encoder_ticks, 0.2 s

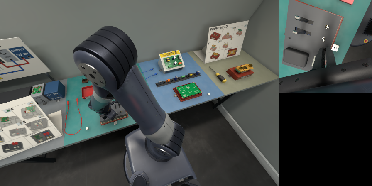R joints -47 37 113 -14 33 -66, 311 221 59, 8 -11 -99, -82 -58 0, 8. Torso joints 540. Base. Head -17 57. Camera 7 134 732, 52 -16 -84, -30 -95 0
1519,2464,3332,1883,2423,1293,8,540,0,0,2048,1851,2696

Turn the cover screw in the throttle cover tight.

1532,2479,3303,1929,2471,1550,0,540,0,0,2048,1851,2696
